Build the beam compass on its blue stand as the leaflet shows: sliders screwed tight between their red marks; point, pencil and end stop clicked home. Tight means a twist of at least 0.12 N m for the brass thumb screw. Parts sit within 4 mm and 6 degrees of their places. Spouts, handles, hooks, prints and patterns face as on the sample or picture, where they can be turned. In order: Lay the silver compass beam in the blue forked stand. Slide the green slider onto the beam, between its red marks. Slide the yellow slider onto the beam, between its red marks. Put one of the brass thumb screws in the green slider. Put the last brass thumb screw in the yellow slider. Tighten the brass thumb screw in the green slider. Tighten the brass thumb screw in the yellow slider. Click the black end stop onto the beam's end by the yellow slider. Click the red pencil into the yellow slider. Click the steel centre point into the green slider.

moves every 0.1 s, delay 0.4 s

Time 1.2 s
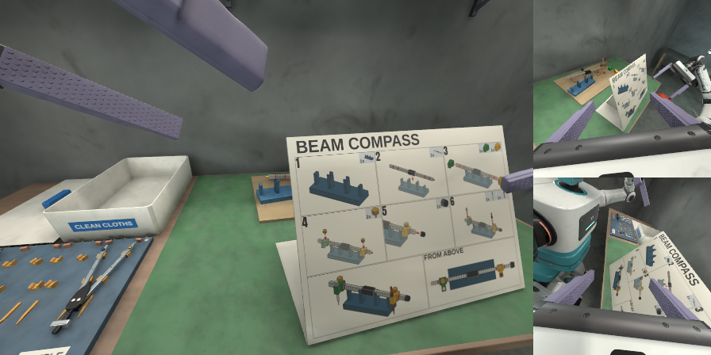C527 R573533283418554518504474596128e638540211 L488505291572549548568461438128e389523282 E506528

hold
R500498500 L500498500
R500492500e500493500 L500493500e500493500
R500485500e500484499 L500486500e500485500
R500480500e500479500 L500479499e500479500
R500475500e500479503 L500475500e502476500
R500475500e500479503 L500475500e502476501
R500478500e500479502 L500477500e501478500
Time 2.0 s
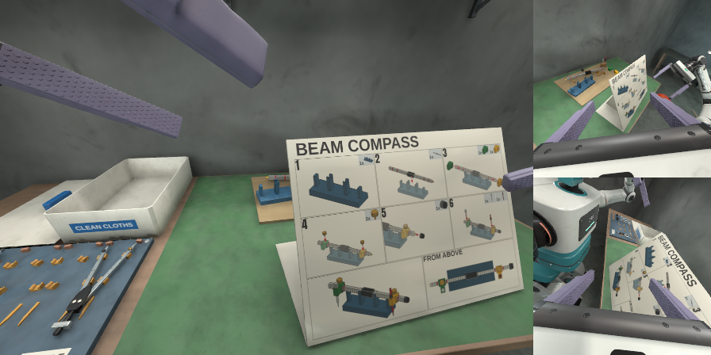C527 R573532283418554518504474596128e638541211 L488505291572549548568461438128e389523282 E506528

R500479500e500480500 L500479500e500479500
R500480500e500480499 L500480500e499480500
R500480500e500479499 L500480500e500480500
R500480500e500479499 L500480500e499480500
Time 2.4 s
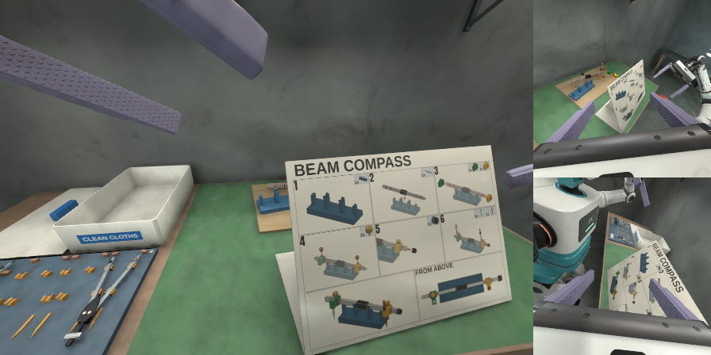C527 R573531283418554518504474596128e638541212 L488504291572549548568461438128e390523282 E506528

R500480500e500479499 L500480500e499480500
R500480500e500479499 L500480500e500479500
R500482500e500479497 L500482500e499481499
R500488500e500482495 L500488500e497486499
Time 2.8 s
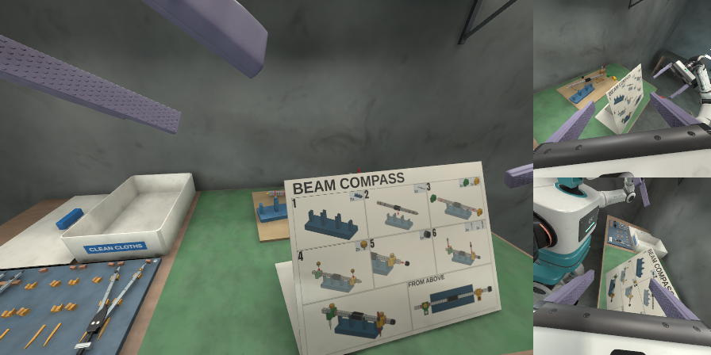C527 R573531283418554518504474596128e638541212 L488504291572549548568461438128e390523282 E506528

hold
hold
hold
hold
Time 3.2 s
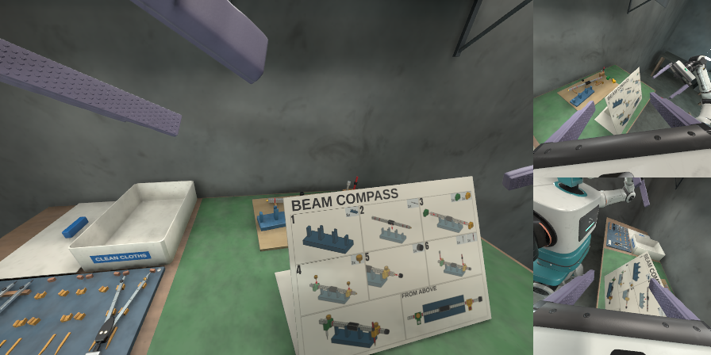C527 R573532283418554518504474596128e638541212 L488505291572549548568461438128e389523282 E506528

hold
R500493500 L500488500
R500487500 L500475500
R500486500 L501462500
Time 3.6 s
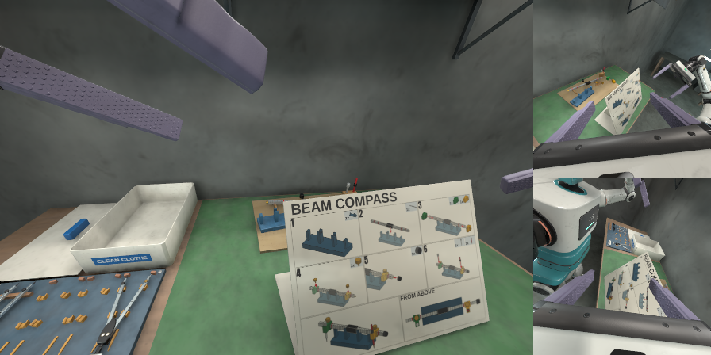C527 R573533283418554518504474596128e638540211 L488506291572549548568461438128e389523282 E506528

R500487499 L500455500
R500492500 L500461500
L500472500
L500485500
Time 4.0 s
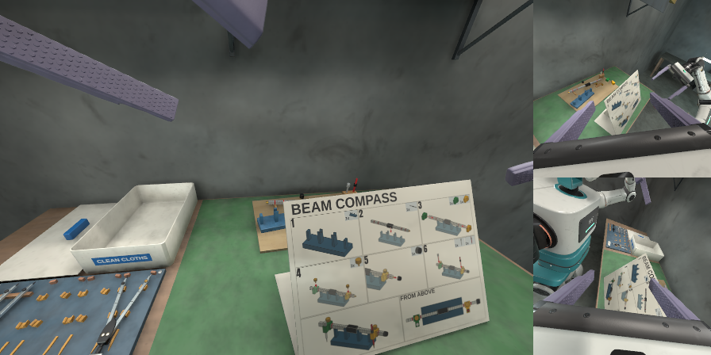C527 R573529283418554518504474596128e639540213 L488498291572549548568461438128e391519283 E506528

hold
hold
hold
B500500498
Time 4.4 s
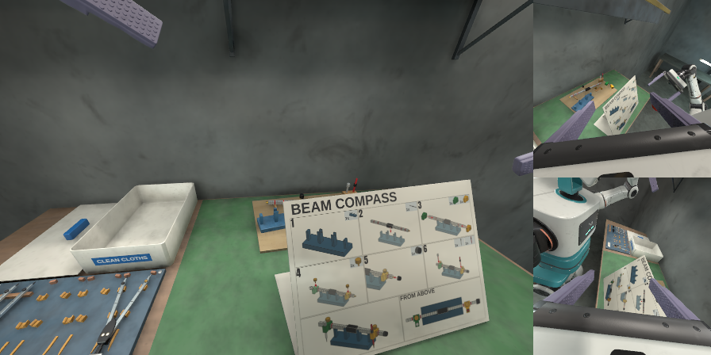C527 R573527283418554518504474596128e639540216 L488483291572550548568461438128e398508283 E506528

B500500492
B500500483
B500500473
R501500499 L501500500 B500500465
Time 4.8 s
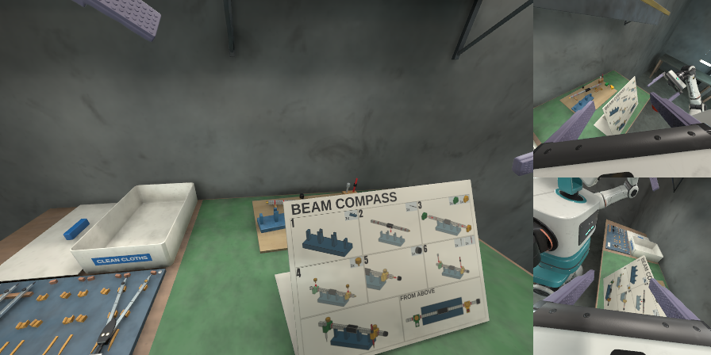C527 R573527283418554518504474596128e639540216 L488483291572549548568461438128e398508282 E506528

B500500457
L501500500 B500500449
B500500442
B500500436
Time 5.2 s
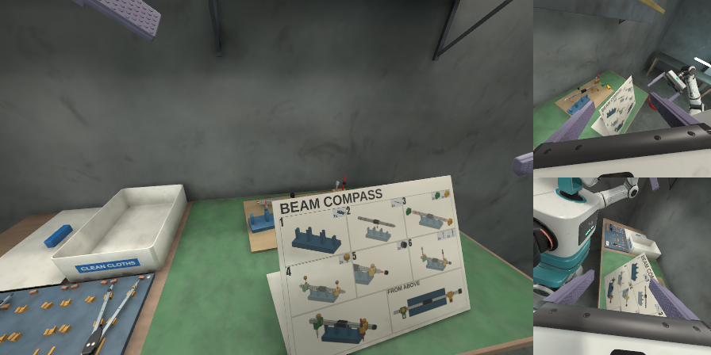C527 R573527283418554518504474596128e639540218 L488483291572549548568461438128e397508281 E506528

B500500431
B500500426
R501500499 B500500423
B500500421
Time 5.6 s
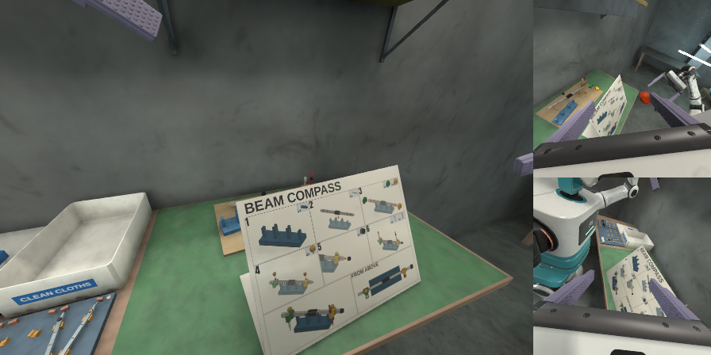C527 R573527283418554518504474596128e638540219 L489483291572549548568461438128e397508280 E506528

B500500420
L500500500 B500500419
B500500420
B500500422
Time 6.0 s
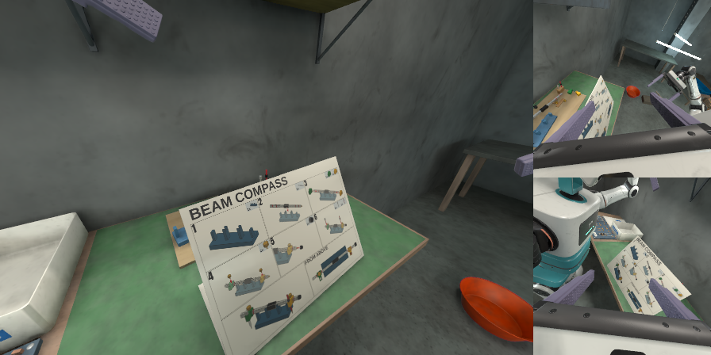C527 R574527283418554518504474596128e638540220 L489483291572549548568461438128e396508279 E506528

B500500424
B500500428
B500500433
R499499500 B500500439
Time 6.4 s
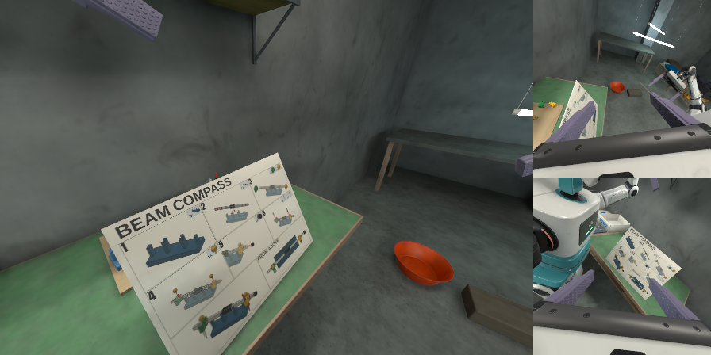C527 R574527283418554518504474596128e638540220 L489483291572549548568461438128e396508279 E506528

B500500445
B500500453
B500500460
B500500468
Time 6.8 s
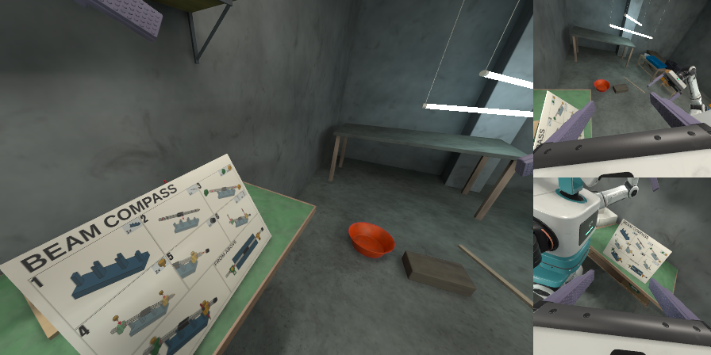C527 R573527283418554518504474596128e638540219 L489483291572549548568461438128e397508280 E506528

R499500501 B500500477
L499500500 B500500487
B501500495
B509500500
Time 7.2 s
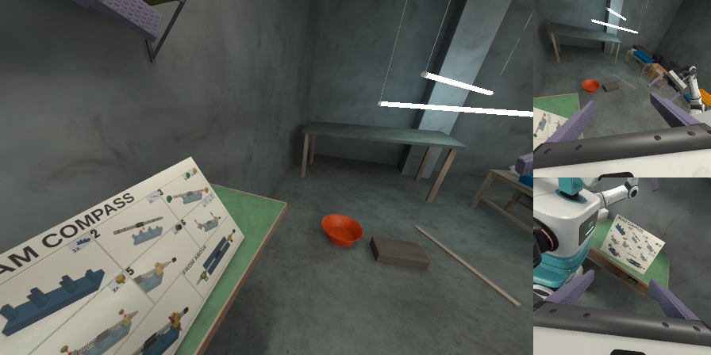C527 R573527283418554518504474596128e638540218 L489483291572549548568461438128e397508281 E506528

B523500501
B538500500
B550500499
B556500500
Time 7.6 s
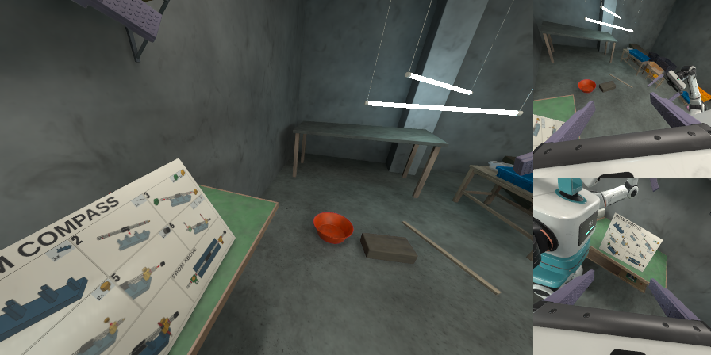C527 R573526283418554518504474596128e639540216 L488483291572549548568461438128e398508282 E506528

R500501501 L500500501 B557500500
B554500500
B546500500
B535500500
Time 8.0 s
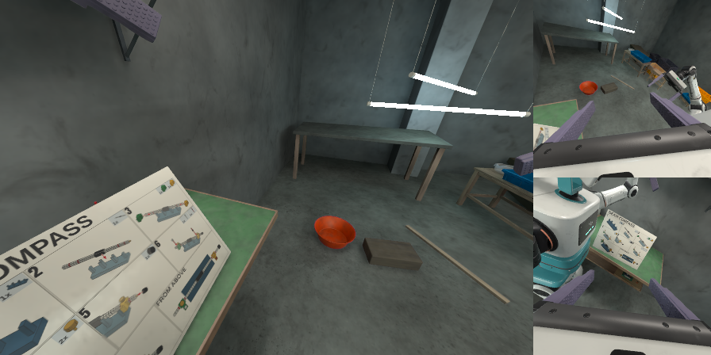C527 R573527283418554518504474596128e638540213 L488483291572549549568461438128e398508279 E506528

B520500500
hold
B499500501
B498500503
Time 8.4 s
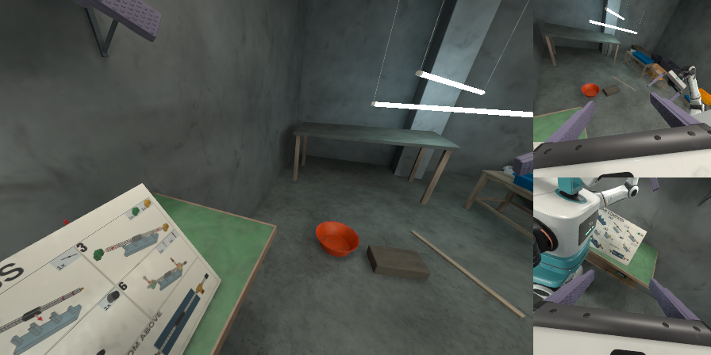C528 R573527283418554518503474597128e638540213 L488483291572549548568461438128e398508280 E506528

B500500505
B501500507
B501500508
B501500509
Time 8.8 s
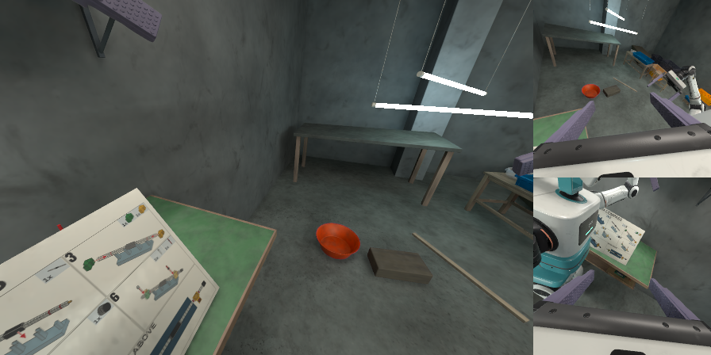C527 R573527283418554518503474596128e639540217 L488483291572549548568461438128e398508283 E506528

B502500511
B502500512
B501500513
B501500514
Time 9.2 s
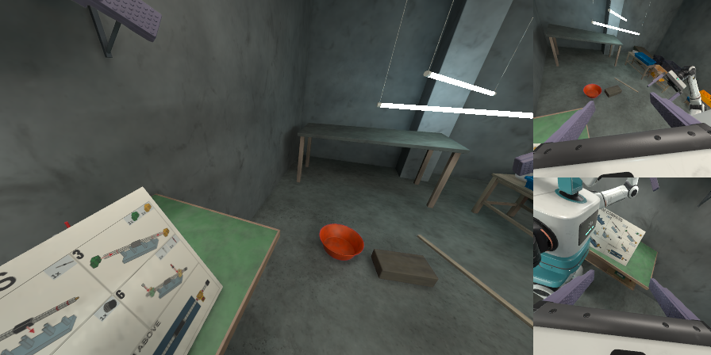C527 R573527283418554518504474596128e639540216 L488483291572549548568461438128e398508283 E506528

B501500516
B501500517
B501500517
B501500517
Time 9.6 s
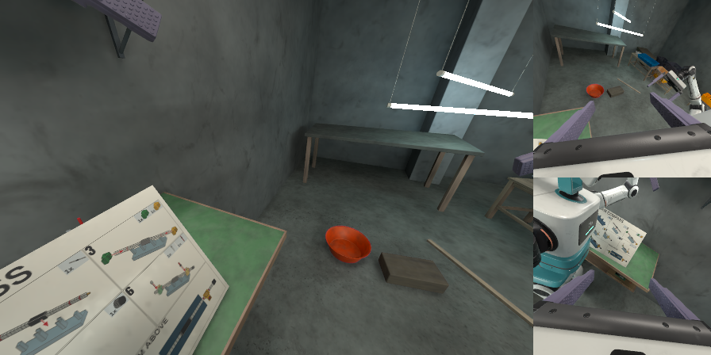C527 R573527283418554518504474596128e639540215 L488483291572549548568461438128e399508283 E506528

B501500517
B502500517
B502500517
B501500517
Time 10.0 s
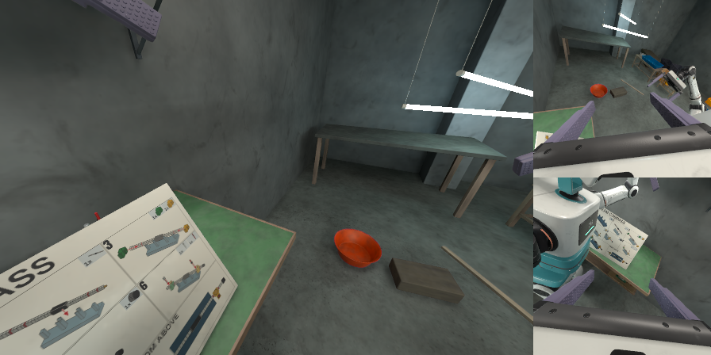C527 R573527283418554518504474596128e639540215 L488483291572549548568461438128e399508283 E506528

B501500517
B501500516
B501500515
B501500514
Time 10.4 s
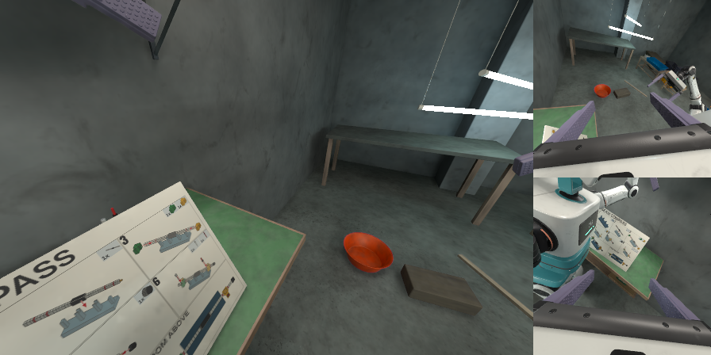C527 R573527283418554518504474596128e639540215 L488483291572549548568461438128e399508283 E506528

B501500513
B501500512
B501500510
B501500509
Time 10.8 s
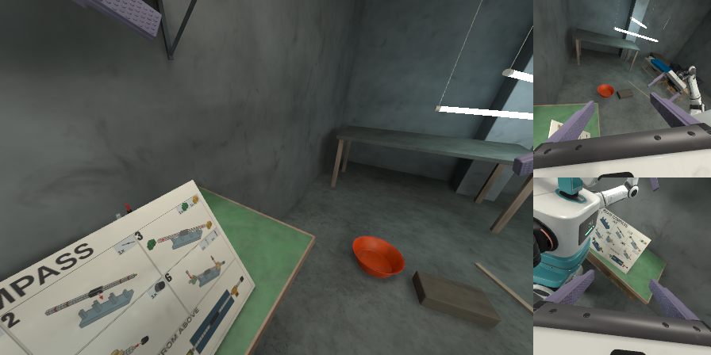C527 R573527283418554518503474596128e639540215 L488483291572549548568461438128e399508283 E506528

B501500507
B500500506
B500500504
B500500503
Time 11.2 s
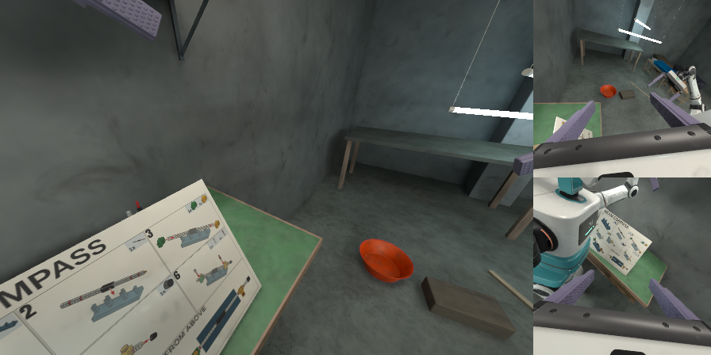C527 R573527283418554518503474596128e639540216 L488483291572549548568461438128e398508283 E506528

hold
hold
hold
hold
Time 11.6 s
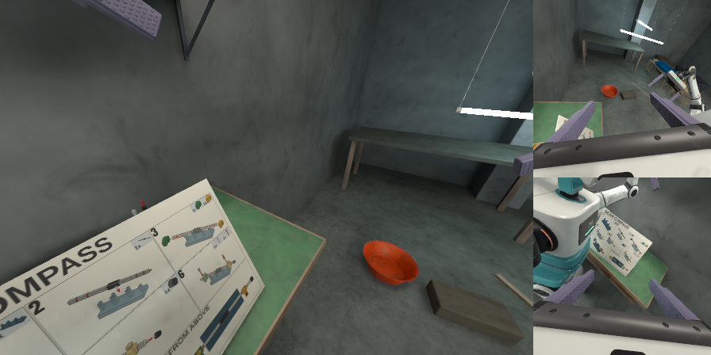C527 R573527283418554518504474596128e639540216 L488483291572549548568461438128e398508283 E506528

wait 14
B500500501
B500500507
B500500517
B500500527
L499500500 B500500537
R499500501 L499500500 B500500546
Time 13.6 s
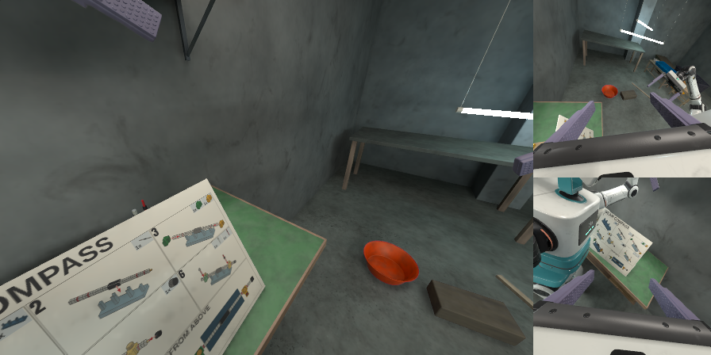C527 R573527283418554518504474596128e639540216 L488483291572549548568461438128e398508282 E506528

B500500555
B500500562
B500500568
B500500573
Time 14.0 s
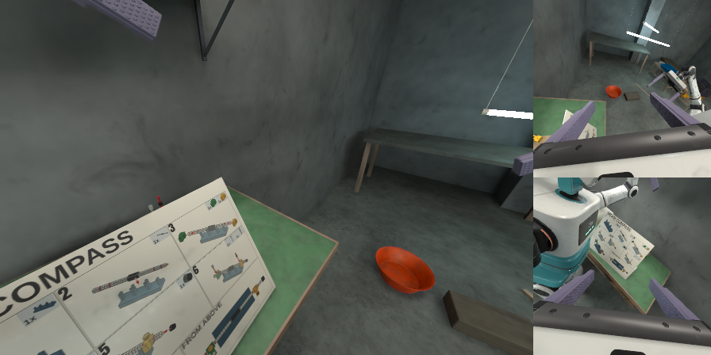C527 R573527283418554518504474596128e639540216 L488483291572549548568461438128e398508282 E506528

B500500576
L499500500 B500500578
B500500579
B500500578
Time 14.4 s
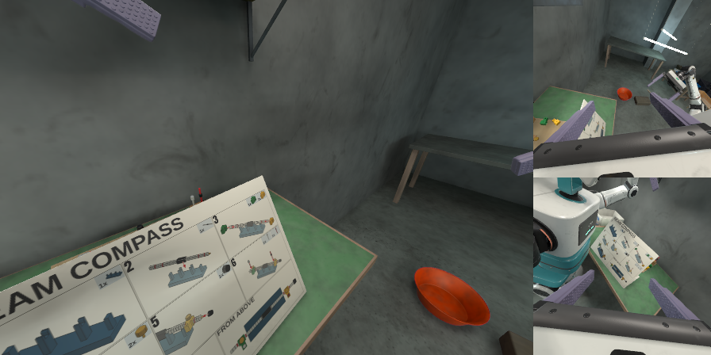C527 R573527284418554518503474596128e639540216 L488483291572549548568461438128e398508282 E506528

B500500576
R500500500 B500500572
B500500567
B500500561
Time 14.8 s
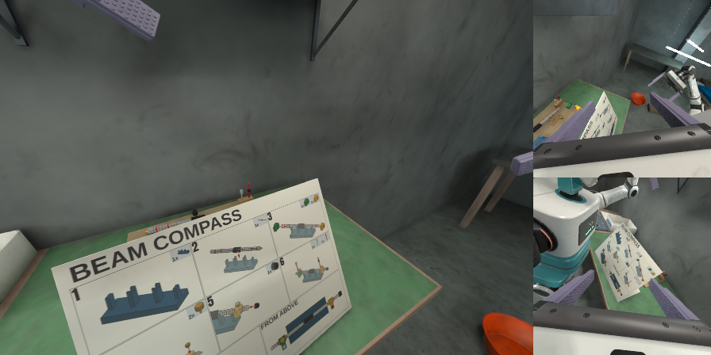C527 R573527283418554518503474596128e639540216 L488483291572549548568461438128e398508282 E506528

B500500553
L501500500 B500500545
B500500536
B500500526
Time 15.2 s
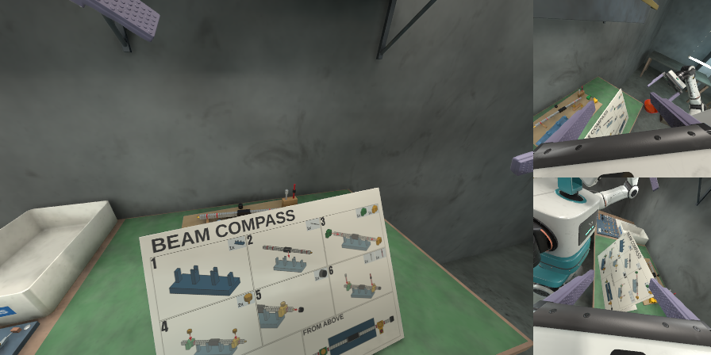C527 R573527284418554518503474596128e639540217 L488483291572549548568461438128e398508282 E506528

R501500499 B500500516
L501500500 B500500507
B502500510
L501500500 B505500523
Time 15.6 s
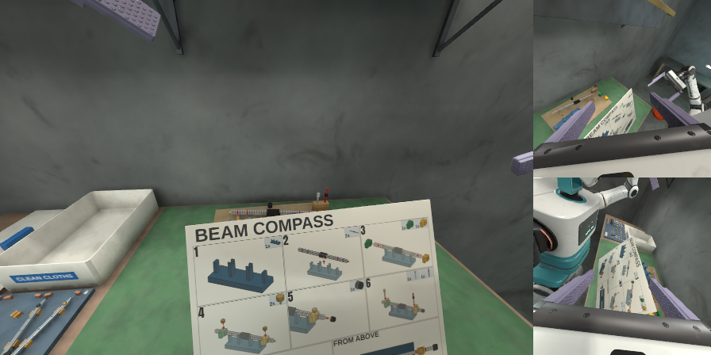C527 R573527284418554518503474596128e639540217 L488483291572549548568461438128e398508282 E506528

L499500501 B508500540
B511501553
R499500501 B513501563
R499500501 L499500500 B514501568
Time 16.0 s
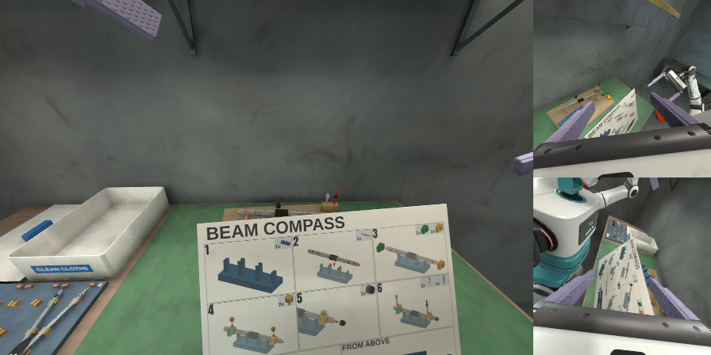C527 R573527283418554518504474596128e638540216 L488483291572549548568461438128e398508283 E506528

B514501569
B514501565
B512500558
B510500548
